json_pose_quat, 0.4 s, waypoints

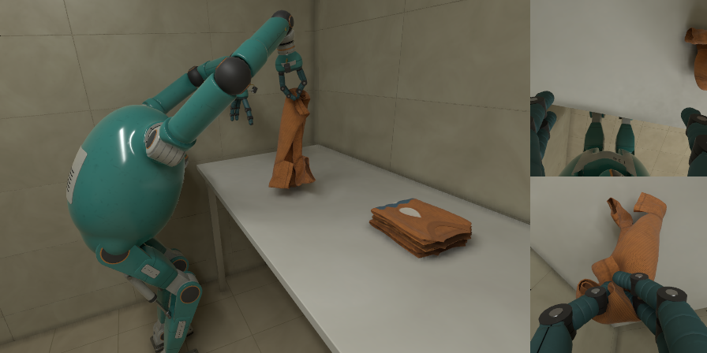R 505 -310 379, 28 12 -95, -78 61 -15, 0, tips 0 -9 146, 12 2 146, -12 4 148. L 439 -27 269, 0 0 -100, 0 -100 0, 126, tips 0 75 145, 12 -74 147, -12 -74 147. Base. Camera -172 -1207 490, 48 80 -34, 85 -53 -5
{"right": {"position": [0.505, -0.310, 0.379], "rotation": [0.152, -0.440, 0.885, -0.009], "gripper": 0.000, "thumb": [0.000, -0.009, 0.146], "index": [0.012, 0.002, 0.146], "middle": [-0.012, 0.004, 0.148]}, "left": {"position": [0.439, -0.027, 0.269], "rotation": [0.000, 1.000, 0.001, 0.000], "gripper": 0.126, "thumb": [0.000, 0.075, 0.145], "index": [0.012, -0.074, 0.147], "middle": [-0.012, -0.074, 0.147]}, "base": [0.000, 0.000, 0.000]}

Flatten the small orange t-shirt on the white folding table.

{"right": {"position": [0.493, -0.278, 0.512], "rotation": [0.313, -0.382, 0.869, -0.012], "thumb": [0.000, 0.018, 0.130], "index": [0.012, -0.017, 0.136], "middle": [-0.012, -0.018, 0.135]}}
